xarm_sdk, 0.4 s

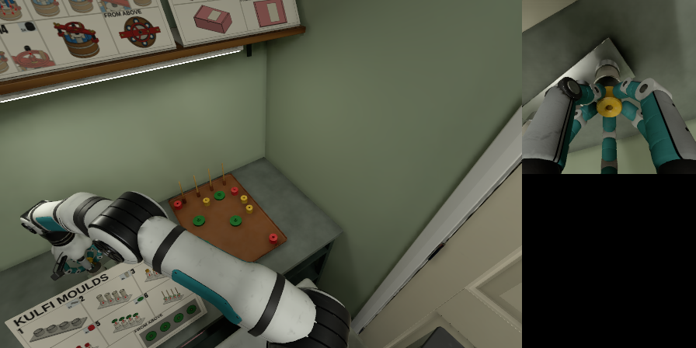R 668 379 128, 3 0 -100, 98 21 3, 27, tips 0 -20 146, 20 -6 147, 13 18 146, -13 18 146, -20 -6 146. Base. Camera 11 142 912, 59 -42 -69, -57 -82 0
arm.set_servo_cartesian([667.5, 378.6, 128.4, 178.4, 0.1, 102.1])
arm.set_gripper_position(145)
arm.move_thumb(0.0, -20.0, 146.4)
arm.move_index(19.9, -6.0, 146.6)
arm.move_middle(12.7, 18.0, 146.4)
arm.move_ring(-12.6, 18.4, 145.8)
arm.move_little(-20.3, -6.2, 146.1)
base.move(0.0, 0.0, 0.0)

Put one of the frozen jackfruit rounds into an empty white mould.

arm.set_servo_cartesian([666.5, 377.1, 114.4, 179.7, 0.1, 102.1])
arm.set_gripper_position(65)
arm.move_thumb(0.0, -16.5, 144.7)
arm.move_index(15.1, -3.4, 144.1)
arm.move_middle(9.2, 12.5, 143.5)
arm.move_ring(-9.2, 13.4, 143.0)
arm.move_little(-15.2, -3.5, 143.8)
base.move(-0.1, 0.1, 0.0)
